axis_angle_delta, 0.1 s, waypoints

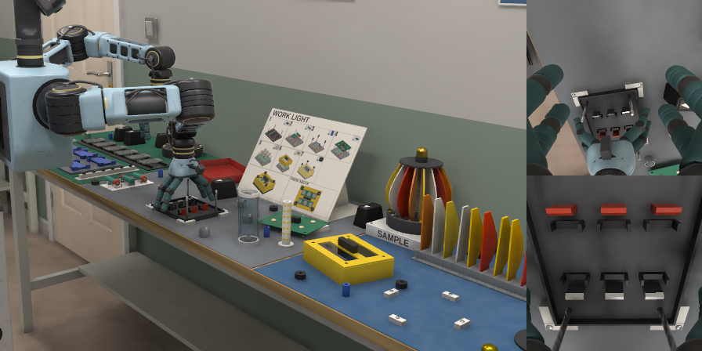R 440 -42 21, 1 -2 -100, -99 -15 0, 112, tips 19 -80 122, 19 80 122, -19 80 122, -19 -80 122. L 450 137 187, 0 0 -100, 100 -4 0, 79, tips 19 48 131, 19 -47 131, -19 -47 131, -19 48 131. Base. Camera -362 -1716 604, 52 82 -26, 85 -53 2

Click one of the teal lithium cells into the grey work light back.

right position: 0.0 0.1 3.6; thumb: 0.0 0.0 0.0; index: 0.0 0.0 -0.1; middle: 0.0 0.0 -0.1; ring: 0.0 0.0 -0.1
left position: 0.0 0.0 0.0; rotation: 0.63 0.13 0.77 0.2; gripper: 7.9; thumb: 0.0 0.0 0.0; index: 0.0 0.0 0.0; middle: 0.0 0.0 0.0; ring: 0.0 0.0 0.0
